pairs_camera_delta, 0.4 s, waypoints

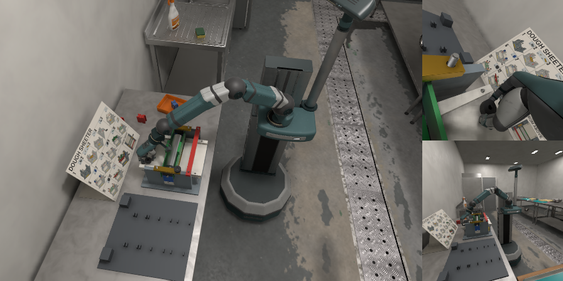R -318 99 1393, -2 59 81, -94 26 -21, 16, tips 15 23 124, 15 65 126, 7 43 74. Base. Camera 1305, 2 -59 -80

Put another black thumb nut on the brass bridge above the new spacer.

position x=+0 y=-4 z=-5 grip=-16 thumb thumb_x=+1 thumb_y=+16 thumb_z=-4 index index_x=+2 index_y=-16 index_z=-6 middle middle_x=+0 middle_y=+0 middle_z=-3 | base forward=+0 left=+0 turn_left=+0.0
